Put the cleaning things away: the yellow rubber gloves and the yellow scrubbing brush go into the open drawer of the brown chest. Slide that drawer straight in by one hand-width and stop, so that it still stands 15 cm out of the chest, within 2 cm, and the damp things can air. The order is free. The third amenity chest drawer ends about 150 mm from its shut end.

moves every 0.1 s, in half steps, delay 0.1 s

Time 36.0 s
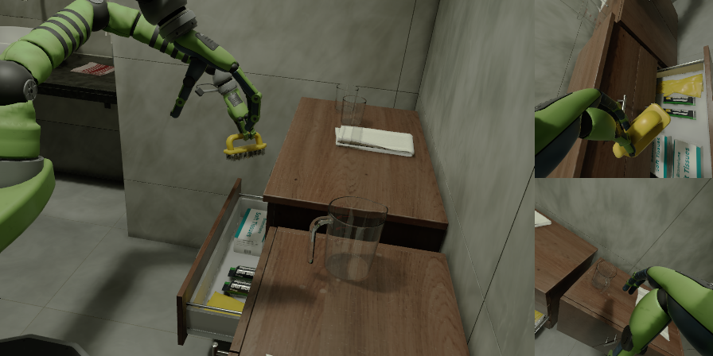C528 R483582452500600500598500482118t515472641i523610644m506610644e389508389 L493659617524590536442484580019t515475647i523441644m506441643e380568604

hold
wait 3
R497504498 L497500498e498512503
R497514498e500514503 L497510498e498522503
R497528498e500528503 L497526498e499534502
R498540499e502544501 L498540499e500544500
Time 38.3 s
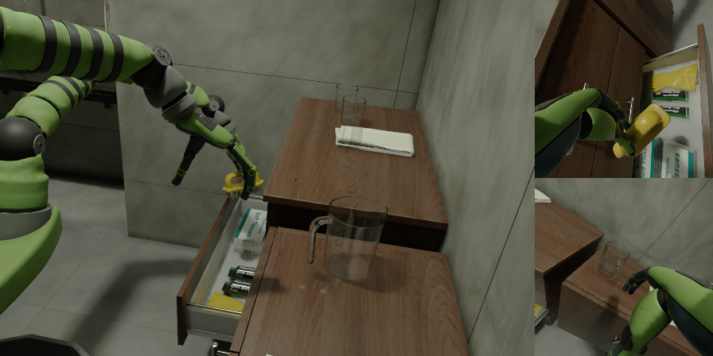C528 R483618452500600500598500482118t515472641i523610644m506610644e389542390 L493696617524590536442484580019t515475647i523441644m506441644e381603604

R498552499e502556501 L497550498e500556500
R498548499e502556501 L497546498e500554500
R497538498e500554500 L498536499e498548499
R497524498e500538500 L498522499e498534499
hold
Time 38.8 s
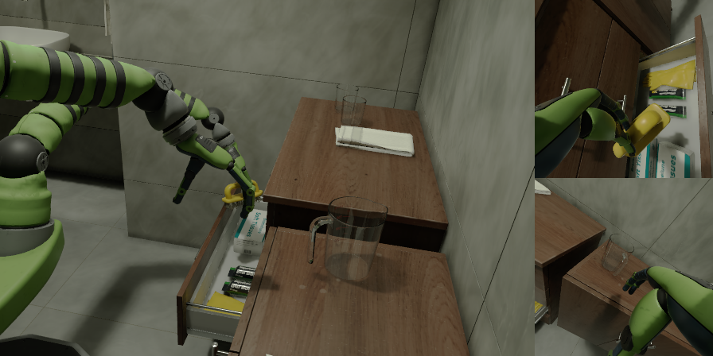C528 R483628452500600500598500482118t515472641i523610644m506610644e389553390 L493706617524590536442484580019t515475647i523441644m506441644e380614604

hold
hold
L500510500502502501500
L502524501504502501500
L502550504509504504500
L504572505513506506500
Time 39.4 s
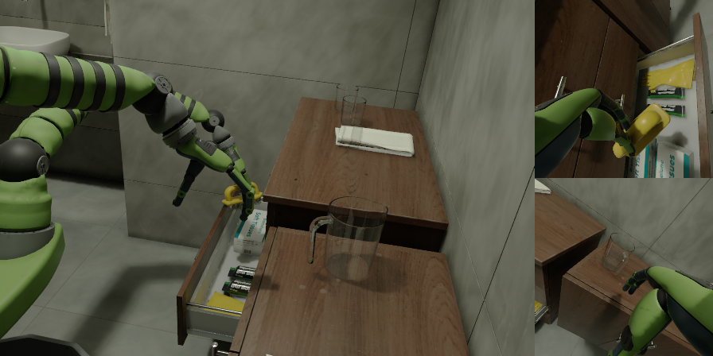C528 R483629452500600500598500482118t515472641i523610644m506610644e389555389 L493708617524590536443483580019t515475647i523441644m506441644e381617604

L507590505514510508500
L509598504514516508500
L512598501513524506500
L515596496511530505500t503469497m500509496
L518594495512534504500
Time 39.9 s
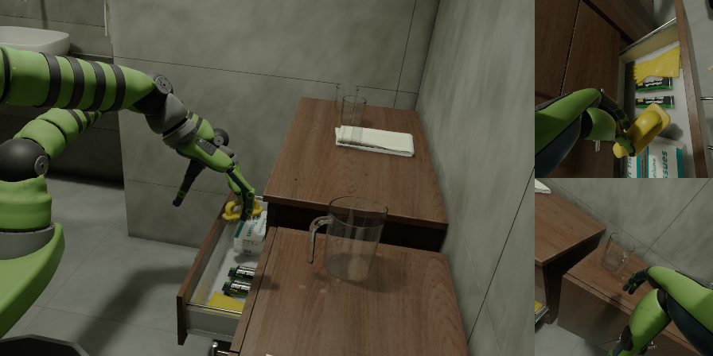C528 R483629452500600500598500482118t515472641i523610644m506610644e389555389 L495727618524587542451473583019t515475647i523441644m506441644e389626604

L519590494510534502500
L519590494509534501500e532596493
L516590494506534502500
L515592496506534502500
L512590496504532501500
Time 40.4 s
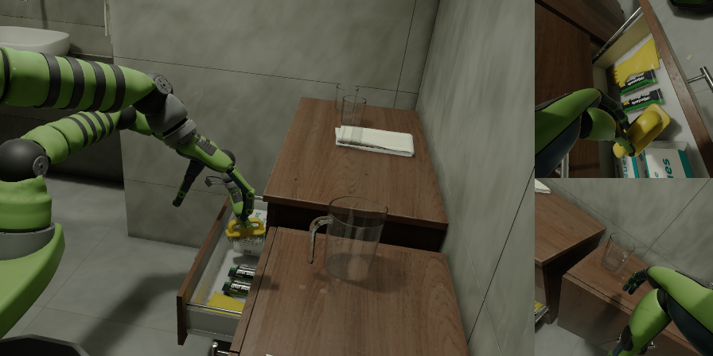C528 R483629452500600500598500482118t515472641i523610644m506610644e389556389 L500747618532585541473466590019t515475647i523441644m506441644e396645603

L511590498503530500500
L510586500502528501500
L507580500502522501500
L504570498500516500500
L501556498
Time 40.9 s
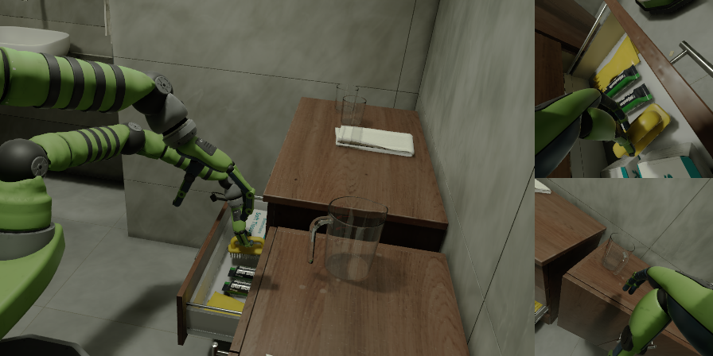C528 R483629452500600500598500482118t515472641i523610644m506610644e389556389 L503766617540585535494465593019t515475647i523441644m506441644e402663598

L500540500
L500522500
hold
hold
hold
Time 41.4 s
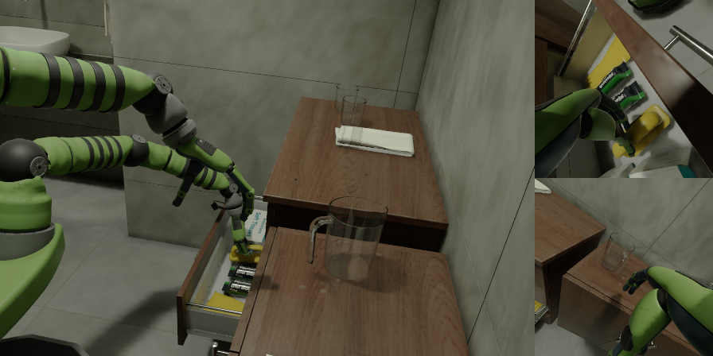C528 R483629452500600500598500482118t515472641i523610644m506610644e389556389 L503774617541585533497465594019t515475647i523441644m506441643e405670595

Lt502476499i498514495m500507498
Lt501492500i499505498m500502499
Lt500501500i500499500m500499500
Li500499500m500499500
Lt501501500i500498500m500498500
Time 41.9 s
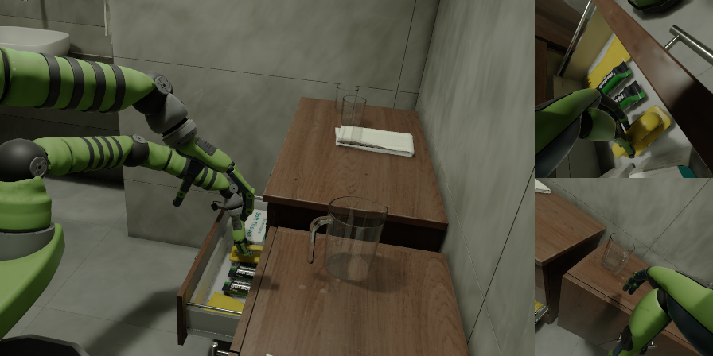C528 R483629452500600500598500482118t515472641i523610644m506610644e389556389 L503774617541585533497465593023t514478647i523439644m506440644e405671595

Lt501501500i500498500m500498500
Lt501506500i500495500m500494500
Lt501513500i500490500m500488500
Lt500514499i500489500m500489500
Lt500509499
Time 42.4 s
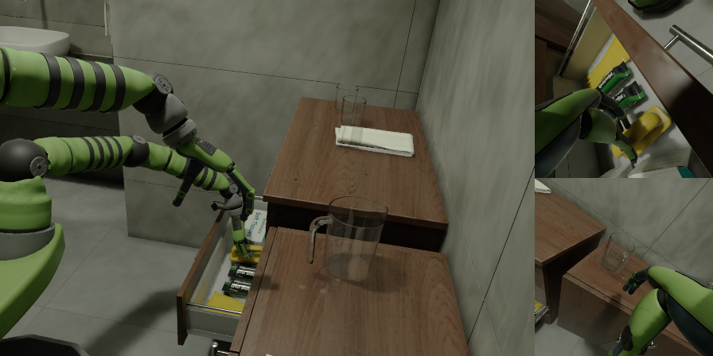C528 R483629452500600500598500482118t515472641i523610644m506610644e389556389 L503775617541585533497465594043t515487647i523430644m506430644e405671595

Lt500503499
hold
L498494499
L498484499
L498470499
L496442499e485464519
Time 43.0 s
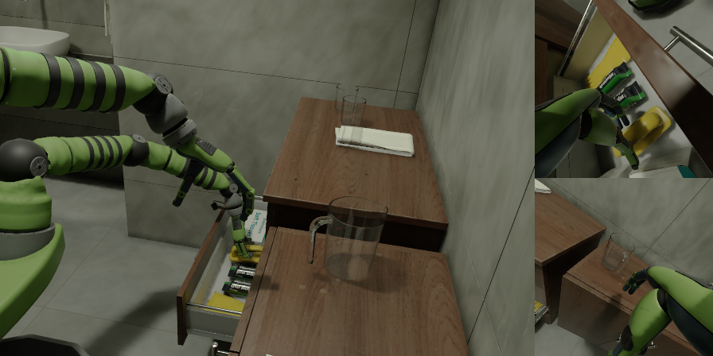C528 R483629452500600500598500482118t515472641i523610644m506610644e389556389 L503774617541585533497465594052t515492646i523425644m506426644e405670595

L493416500e474444526
L483390503e461424534
L476376503e453410536
L464370506e446406535
L452372506497502500500e437408531
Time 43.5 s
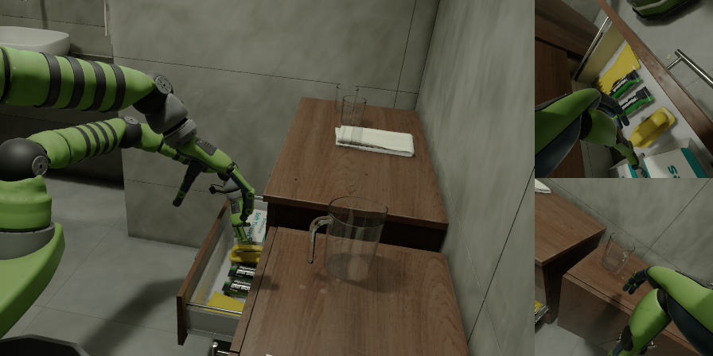C528 R483629452500600500598500482118t515472641i523610644m506610644e389555389 L501754618541585534497464593052t515492646i523425644m506426644e399657601

L429386507492506497500e417428532
L407406508485510494500
L385438510478514490500
L373464511472518488500
L365488511469520488500
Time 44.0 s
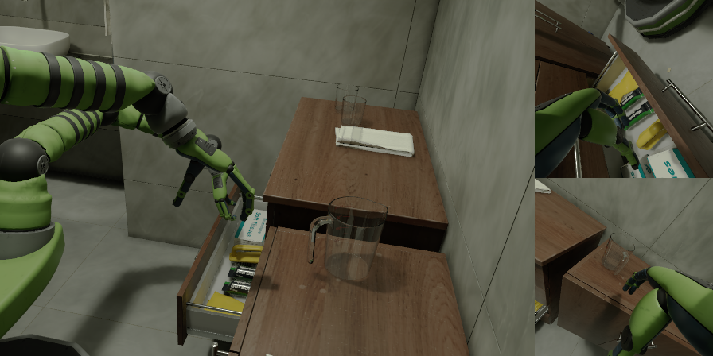C528 R483629452500600500598500482118t515472641i523610644m506610644e389555389 L483735619546586524501473596052t515492646i523425644m506426644e380643608

L368506510468520487500
L386538506470520487500e412572497
L413568502474518489500e444590490
L449592496480514491500
L479602495485510494500
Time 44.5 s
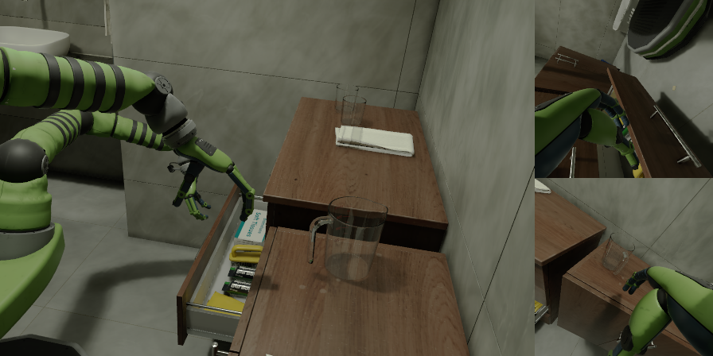C528 R483629452500600500598500482118t515472641i523610644m506610644e389556389 L460741619555584499513493599052t515492646i523425644m506426644e358653609

L502602490489506495500
L518594488492504497500
L535564488
L550534488498502499500
L560510488
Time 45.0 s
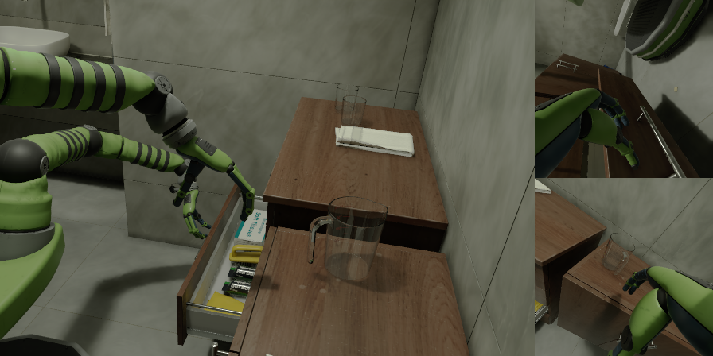C528 R483629452500600500598500482118t515472641i523610644m506610644e389556389 L463760617557582490518500598052t515492646i523425644m506426644e365670606

L562500488
L576496485
L586498482m498500503
L589498482
L586498482
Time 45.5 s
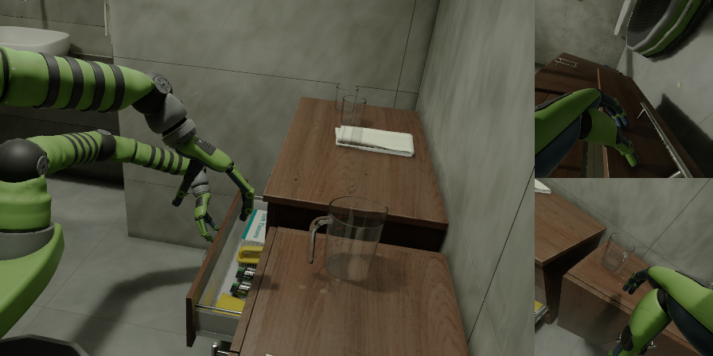C528 R483629452500600500598500482118t515472641i523610644m506610644e389556389 L474760615556582488520500598051t515492646i523425644m508426642e376672604

L582498484m497499504
L575498487m497498504
L567498488m496498504
L557498489m496498503
L541498490
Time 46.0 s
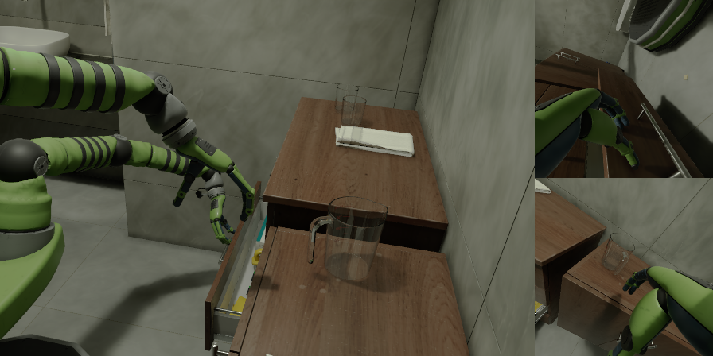C528 R483629452500600500598500482118t515472641i523610644m506610644e389556389 L488760613556582488520500598051t515492646i523425644m507426643e390674600

Lm497498503
Lm497497503
hold
hold
L501496498t500505499i500495500m498491502e492506501
L487492501t500511499i500490500m498483502e475502507
